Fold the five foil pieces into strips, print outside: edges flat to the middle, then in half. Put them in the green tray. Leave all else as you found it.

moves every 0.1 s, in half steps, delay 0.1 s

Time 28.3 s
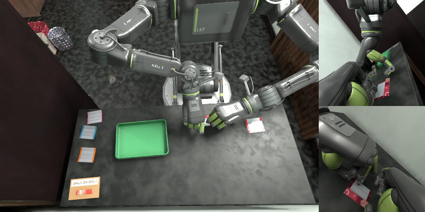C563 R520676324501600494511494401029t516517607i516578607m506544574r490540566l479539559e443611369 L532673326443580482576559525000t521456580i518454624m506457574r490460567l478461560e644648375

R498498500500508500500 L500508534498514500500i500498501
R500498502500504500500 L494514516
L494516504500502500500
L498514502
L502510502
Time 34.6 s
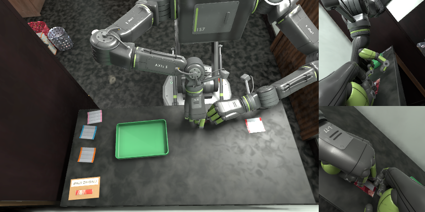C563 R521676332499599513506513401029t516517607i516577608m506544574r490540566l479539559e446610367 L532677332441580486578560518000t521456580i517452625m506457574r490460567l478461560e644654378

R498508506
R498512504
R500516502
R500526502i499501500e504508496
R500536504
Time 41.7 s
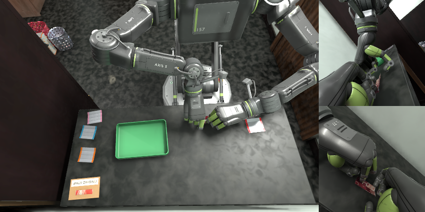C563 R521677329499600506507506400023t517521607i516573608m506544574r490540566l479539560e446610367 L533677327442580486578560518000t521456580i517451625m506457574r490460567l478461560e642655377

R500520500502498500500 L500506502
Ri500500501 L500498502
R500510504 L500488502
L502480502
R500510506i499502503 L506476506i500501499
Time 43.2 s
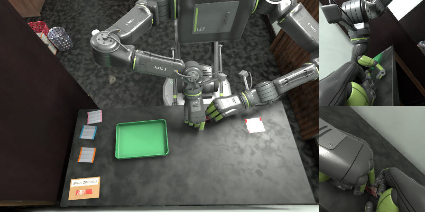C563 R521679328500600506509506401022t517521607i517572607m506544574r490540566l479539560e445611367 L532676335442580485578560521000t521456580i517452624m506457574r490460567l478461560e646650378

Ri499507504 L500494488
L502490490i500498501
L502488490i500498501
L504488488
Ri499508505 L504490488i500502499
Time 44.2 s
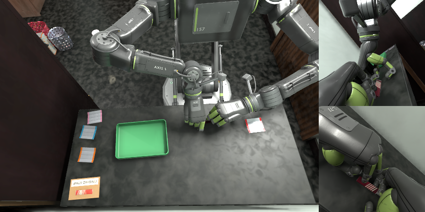C563 R521679329500600506509506401022t517521607i517572607m506544574r490540566l479539560e445611367 L533674328443581485578559521000t521456580i517451625m506457574r490460567l478461560e644651376

R500508504i498509504 L500502496
R500504502 L500504498
R500502502
R500500500 L498502500
R500498496 L498502500
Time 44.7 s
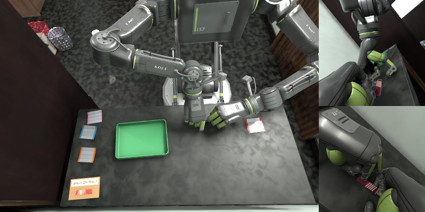C563 R521678329500600507509507401023t517521607i516574609m506544574r490540566l479539560e445611367 L533674327443580485578559521000t521456580i517453624m506457574r490460567l478461560e644652376

R500496494i499504502 L498502500
R500496492 L498502500
R500496490i500501500 L498502502
R500492490i500499500 L500502500
R500488492i501496498 L500504500
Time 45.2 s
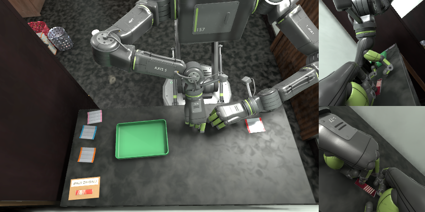C563 R521677327499600508509508401026t517520607i515579611m506544574r490540566l479539560e446611367 L533675327443580485578559521000t521456580i517453624m506457574r490460567l478461560e643652376

R500486500i501495497
R500490508i501496497 L500502502
R498494512 Li500498501
R498498512502500500500
Ri500499500
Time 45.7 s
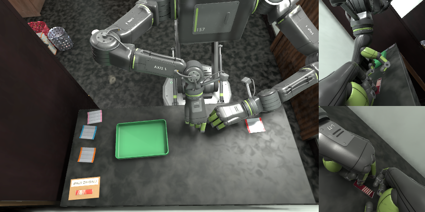C563 R521675327499600508509508401023t517521607i516574608m506544574r490540566l479539560e446610367 L533676326443580485578559521000t521456580i517453624m506457574r490460567l478461560e643653376

R500500504500500500500
hold
Li499499500
hold
R498502510e500494502 Li499500500
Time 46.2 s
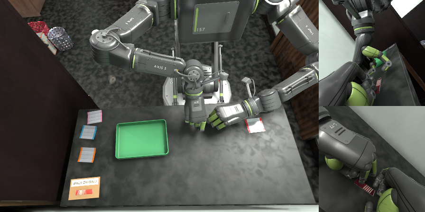C563 R521676328499600508509509401023t517521607i517573607m506544574r490540566l479539560e446610367 L533676326443580485578559521000t521456580i517452625m506457574r490460567l478461560e643653376

R498506518500502500500 Li499497501
R498510514 L500500502i499498501
R498514506 Li500501500
R500510502 L500494500
L500488502i500503499
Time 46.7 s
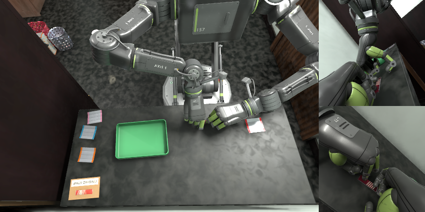C563 R521678330499600509508509401023t517521607i517573607m506544574r490540566l479539560e445610367 L533676326443580485578559521000t521456580i517450625m506457574r490460567l478461560e643653376

R500502502i500501501 L504488510
L506494516
L504506512i500499500
R500500502 L502514506
R500494502 L502518502e500510506
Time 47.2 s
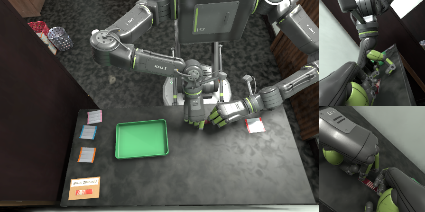C563 R521678330499600508508508401022t517521607i517572607m506544574r490540566l479539560e445610367 L534676328443581485578559521000t521456580i517454624m506457574r490460567l478461560e645652377

R500488500498500500500t500502499 L504524504e500512508
R506488490490500498500t500503499i500498500m500500499r500500499l500500499 L506530504e500518510
R510492482484500498500t500504499i500496499m500500497r500500497l501500497 L506538504e500520510
R510500476488500500500t500504500i500495500m499500500r500500501l501500500 L504544504502502498500e500520510
R504504474t500501500i500499500m500500501r500500501l500500501 L504550504
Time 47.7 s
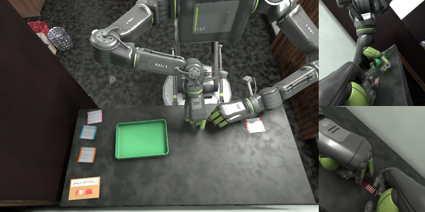C563 R522676328500600502509502400019t517523606i517571607m506544573r490540565l479539558e446610367 L535677329441579483577561520000t521456580i517448626m506457574r490460567l478461560e645655379

R500508482t500503499i500497499m500500499r500501499l500501499 L502552504i501507498
R500508494t501502500i501496500m500500501r500500501l500500501 L500552504i501508498
R498508498t501503501m500500501
R498506498t500499500i500500501r500500501 Li502516496
Rt500502499i500497499m500500498r500500498l500500499 Li503519496
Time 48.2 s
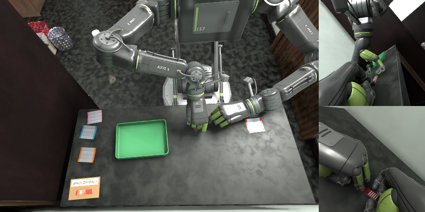C563 R523678325500600499509500400012t517528606i518566608m506543574r491540566l479539560e447611366 L536679329439578483575563519000t521456580i515435628m506457574r490460567l478461560e646657380

Rt500499500i500499500m500501500r499500500l500500499 Li503522494
Rt500502500i500496499m500500499r500500499l500500499 Li504523494
Rt500500501i500499500m500500501r500500501l500500501 Li504526493
Rt500501500i500501500m500500501 L500546502i504526492
Li505528491
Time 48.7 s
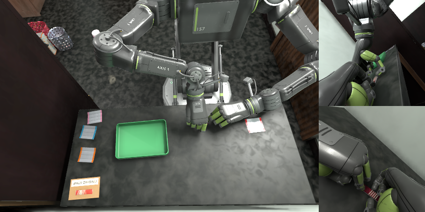C563 R523678325500600500508500400010t517528606i518563607m506543573r490540565l479539559e447611366 L535678329439577483575563519000t521456580i515437628m506457574r490460567l478461560e645657380

R500502494 Li505530490
Li506533488
R498502494 Li506534487
Li506536486
Li507537485
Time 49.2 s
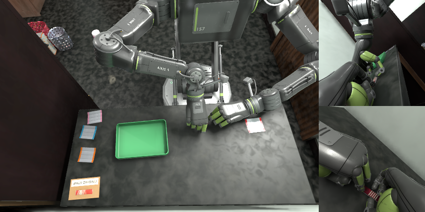C563 R523678324500600499508500400011t517529606i518565607m506544574r490540566l478539560e447612366 L535678329439577483575564519000t521456580i515437628m506457574r490460567l478461560e645657381

Li507538484
R500502498 L498542500i507539483
R502506498 L488530496
R502508498 L482518494
R500510498 L480510496
R500508500 L486508498i506529485
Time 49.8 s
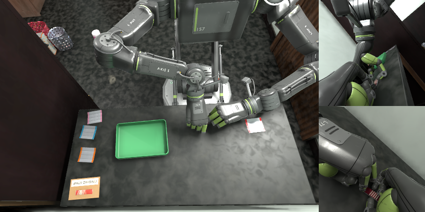C563 R523679324500600500508500400011t517529606i518565607m506544574r490540566l478539560e448612365 L533677328440578483575563519000t521456580i517449626m506457574r490460567l478461560e644656378

Rt500500501 L494510502i505525486
Rt500504501i500497502 Li504519488
hold
R500508500t500504500i500496501 Li504517489
Rt500503500i500495500 Li504515490
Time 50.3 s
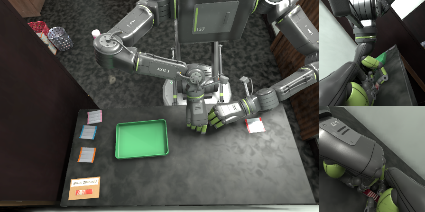C563 R523679324500600499508499400007t517531606i518563607m506544574r490540566l478539560e448612365 L531675327441579484577561520000t521458581i519462620m506457574r490460567l478461560e642653376

Rt500498500 Li503514491
Ri500496501
R498508502502500500500i500496501 Li503513492
Ri500496501 Li503512493
Ri500496500 Li502511494
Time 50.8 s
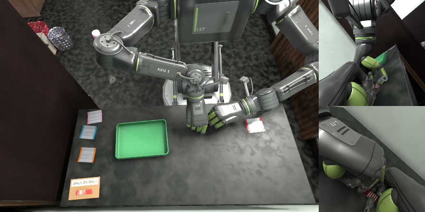C563 R523679323500600499508499400006t517530606i518558607m506544574r490540566l478539560e447612365 L531675327441579484577561520000t521457581i519463620m506457574r490460567l478461560e642653376

Ri500496500 Li502509495
Rt500501500i500499500 Li502507496
Rt501503499i501498499m500500499r500500499l500500499 Li501506497
Rt501505498i501497498m500500497r500500497l501500497 Li501505497
Rt501504498 Li501505498
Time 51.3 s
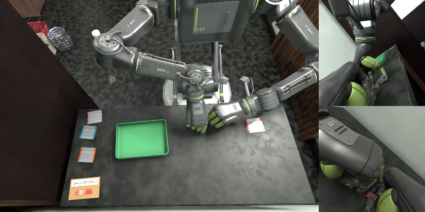C563 R523679324500600499508499400005t517531606i519557607m506544574r490540566l478539560e447612366 L531675328441580485577561520000t521457581i519461621m506457574r490460567l478461560e643653376

Ri500495499m500500497r500500497l501501497 Li501503498
Rm500500497r500500497l501500497
Rm500500497r500500497l500500498 Li500502499
Rm500500497r500500497l500500498 Li500501500
Li500499500
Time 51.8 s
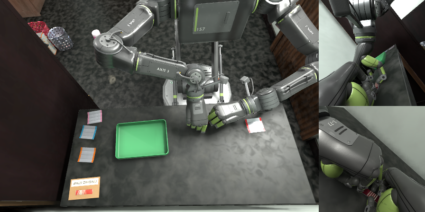C563 R523679324500600499509499400004t517532607i518558608m506544569r490540561l479539555e447612366 L531676328442580485577560520000t521458581i518460622m506457574r490460567l478461560e643653376

Ri501494498m500500497r500501498l500501498
Li500498501
Rt500501498i501495498m500501498 L496510500i499495502
Rt500500499i501496499r499501499l500501500 L496500500i499494502
R500506502m500500501r499501500 L504486500i499497501
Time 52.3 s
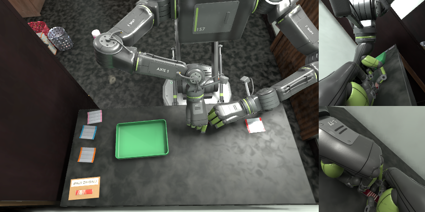C563 R523679324500600499509499400004t517532606i518558608m506544565r491541558l479540553e447612366 L531676328442580485577560520000t521456580i518457623m506457574r490460567l478461560e643653376

R500502504r500501501l500500501 L524478502i499498501
R500492504m500499502r500500502l500499502 L546472504
R500480504i500498499m500500502 L560468508i500498501
R492468500i500498499m500500502r500499502 L552470508i500498501e536486528
R478460496498500500500t500500499m500500502l501500501 L530480502e520486514
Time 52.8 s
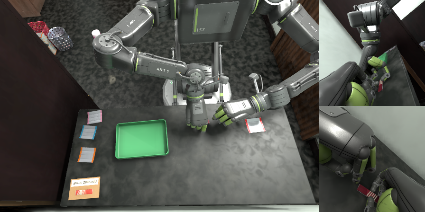C563 R523678324500600500508500400005t518531606i519557608m506544567r490542560l478540554e447611366 L540671328442580485578560520000t521456580i517453624m506457574r490460567l478461560e649651380

R458460488l501500501 L508492496500498500500e504494502
R436462480496500500500m500500502r500500501 L502496492
R420472476494500500500l500500501e440494548 L502498492
R414486474494500498500e440500552 L502498492500498500500
R410496472496502498500 L504498492
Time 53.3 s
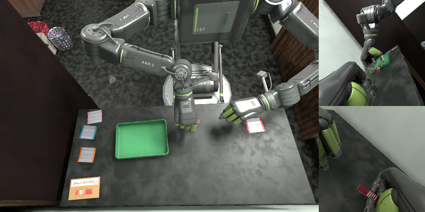C563 R510668320500600497508497400005t518531606i519557608m506544569r490541561l479540556e436608374 L544668327442580484577560521000t521456580i518452625m506457574r490460567l478461560e651649382

R410498472494502500500 L504496492500498500500
R412498474494500500500 L504498492500498500500
R410498474494500500500 L506498492
R412496472494502500500 L506498492500498500500
R412496472494502500500e472512540 L506498492500496500500
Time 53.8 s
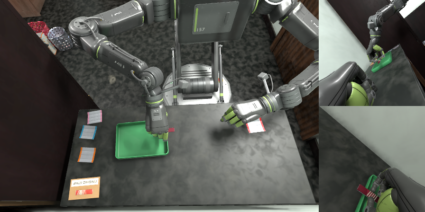C563 R485668312501600493508493401005t518531606i519557608m506544570r490541562l478540556e423612388 L545668324442580483577560523000t521456580i518452625m506457574r490460567l478461560e651649381

R412498472494502500500e476508538 L506498490
R410498472494502500500e480508534 L506500490
R414502474494500500500 L504500492500498500500
R418512474494500500500 L506498492
R438526482 L506498492500498500500
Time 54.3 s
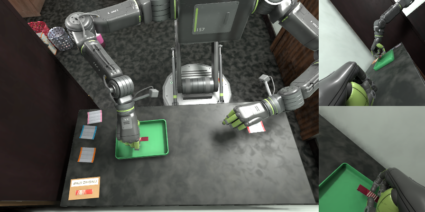C563 R461668304501599488507488401005t518531606i519557608m506544570r490541562l478540556e416615398 L547668321443580482576560524000t521456580i518452625m506457574r490460567l478461560e650649381

R470536492498502500500 L506500492500498500500
R494536500 L506500494
R502528502500500500500 L504500496498498500500
R502518502 L502500498
R502512502
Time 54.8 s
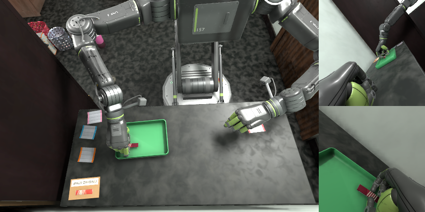C563 R452677302501599487506487401005t518531606i519557608m506544570r490541562l478540556e415619400 L548669319443580481576560526000t521456580i518452625m506457574r490460567l478461560e650650381

R502506502
Ri500499500
Rt500497501i500502500
Rt500495502i500504499
Rt500495501
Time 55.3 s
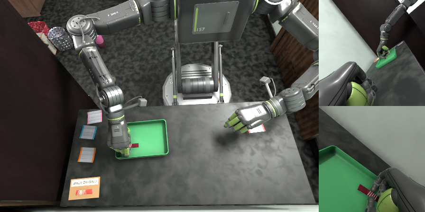C563 R452678302501599487506486401005t517531605i519558608m506544570r490541562l478540556e415619399 L548669319443580481576560526000t521456580i518452625m506457574r490460567l478461560e650650381

hold
Rt500496501
Rt501495502
R500500504
R500490504t501495502
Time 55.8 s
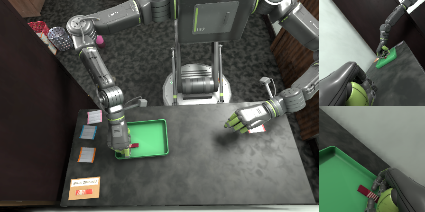C563 R452678301501599487507487401010t517528605i519562607m506544570r490541562l478540556e415619399 L548669319443580481576560526000t521456580i518452625m506457574r490460567l478461560e650650381

R500474504
R500452502t500498501i500501500 L502498502
R494446506500502500500t498491501i498515500m500500502r500500502l500500502 L500498502
R480456518504506500500t497488506i497520506m500500503e494482518 L498498502
R462472532508512500500m500500503r500499503 L494500502
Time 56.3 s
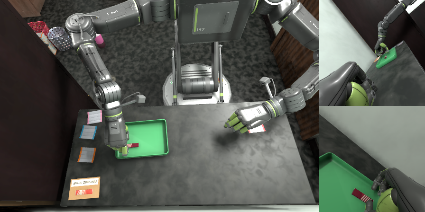C563 R451670302501599487506487401018t517522607i518566608m506544570r490541562l478540556e415618401 L548669319443580481576560526000t521456580i518452625m506457574r490460567l478461560e650650381

R444484546512518500500t499495503i498508504m500500502r500500502l500500501 L492500502
R432492554514520498500t499498501m500500502r500500502 L490500502
R426496556514520498500 L490500502
R428498556514520498500t500499500l501499501 L490500502
R428498556516522498500t501500500 L492500500
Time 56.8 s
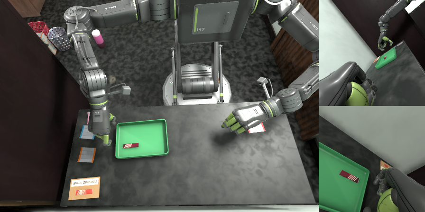C563 R436667315502600497490497401037t514511612i515582613m506544574r490541566l478540558e411618412 L545669319443580481576560525000t521456580i518452625m506457574r490460567l478461560e649650380

R428496556516522500500 L492500500
R428496558516522500500 L494500502
R434498552514520500500
R448498542510516500500 L500498502
R470498526506510500500
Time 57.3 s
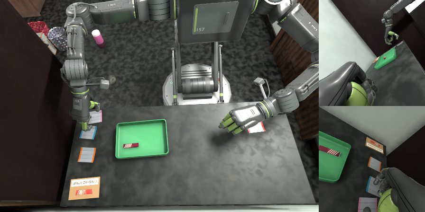C563 R416667330504599510470511405037t515511612i515582613m506544574r490540566l479539559e408622424 L543670319444580481576560526000t521456580i518452625m506457574r490460567l478461560e648650379

R488498512
R498498504502500500500
hold
hold
hold
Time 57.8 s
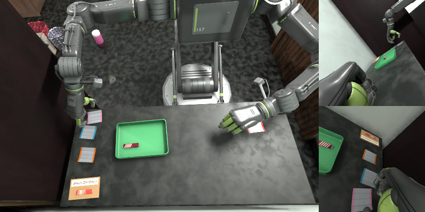C563 R412667334505599513466514407037t515511612i515582613m506544574r490540566l479539559e408623426 L543670319443580481576560526000t521456580i518452625m506457574r490460567l478461560e648650379

hold
R504496502 L504498502
R504494504
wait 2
R504500506
R510508526
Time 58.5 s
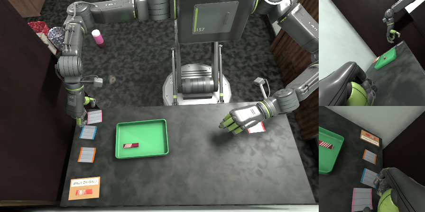C563 R412667334505599513466514407037t515511612i515582613m506544574r490540566l479539559e408623426 L543670319443580481576560526000t521456580i518452625m506457574r490460567l478461560e648650379

R516520548
R516534550
R514540538
R508536522
R508526508
